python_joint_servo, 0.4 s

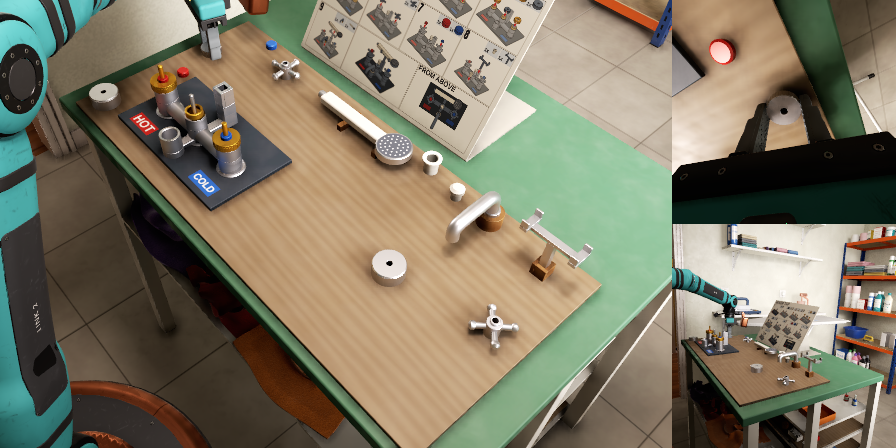R joints -38 18 90 0 72 50, 661 470 23, 0 0 -100, 21 98 0, 37. Camera 198 -506 790, 39 49 -78, 79 -61 1
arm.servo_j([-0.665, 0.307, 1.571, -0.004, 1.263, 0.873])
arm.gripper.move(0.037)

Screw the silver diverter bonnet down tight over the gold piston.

arm.servo_j([-0.660, 0.266, 1.520, -0.004, 1.356, 0.780])
arm.gripper.move(0.027)
